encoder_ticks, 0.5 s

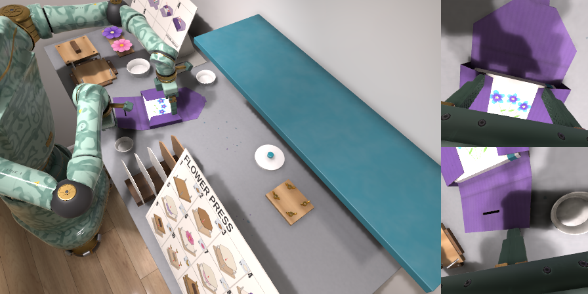R joints 95 21 -84 121 -128 91 54, 400 32 48, 0 35 -94, 29 -89 -34, 0. L joints 100 29 -87 86 -130 110 40, 587 147 31, 0 1 -100, 32 -95 -1, 100. Torso joints 189. Base. Camera 728 -615 870, 4 55 -83, 100 -1 5
3126,2292,1095,3420,597,3087,2664,0,3191,2381,1057,3023,565,3299,2498,100,189,0,0,2048

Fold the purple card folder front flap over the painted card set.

3177,2292,1109,3469,480,3090,2756,0,3187,2381,1058,3022,567,3297,2496,100,189,0,0,2048
